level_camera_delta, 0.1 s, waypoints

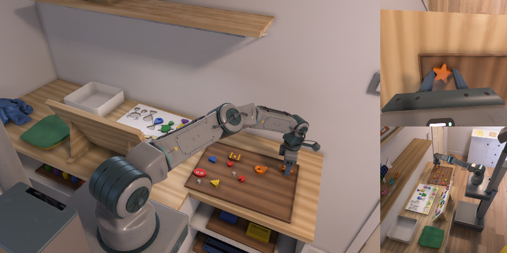R 437 834 838, 7 100 -3, -31 0 -95, 45. Base. Camera 861, 1 59 80, 100 -2 0

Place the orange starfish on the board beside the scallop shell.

R500497500501500501490 B500500500
